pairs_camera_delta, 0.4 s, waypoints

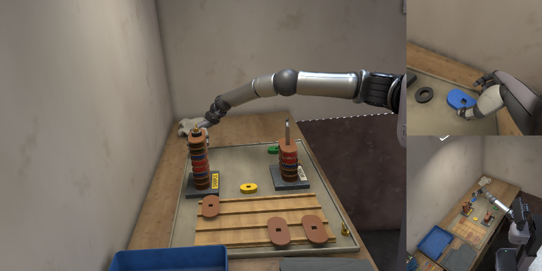R -22 47 1368, -3 100 -1, -94 -2 34, 38, tips 13 5 105, 12 74 105, 5 37 62, -8 34 55. Base. Camera 622, -11 -92 -38

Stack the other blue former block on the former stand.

position x=-1 y=+8 z=+3 rotation rx=+0.1 ry=-0.1 rz=+0.3 grip=-2 thumb thumb_x=+0 thumb_y=+2 thumb_z=+0 index index_x=+0 index_y=-2 index_z=+0 middle middle_x=+0 middle_y=+0 middle_z=+0 ring ring_x=+0 ring_y=+0 ring_z=+0
